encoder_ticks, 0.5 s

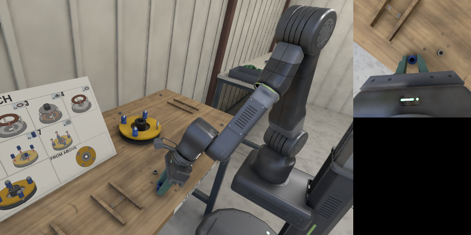R joints -70 34 106 -28 22 -129, 318 433 22, 28 27 -92, 69 -73 0, 27. Torso joints 411. Base. Camera 71 816 536, 45 -75 -49, -81 -57 13
1250,2434,3253,1727,2296,584,27,411,0,0,2048

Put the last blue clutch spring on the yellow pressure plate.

1251,2423,3248,1744,2311,567,0,411,0,0,2048
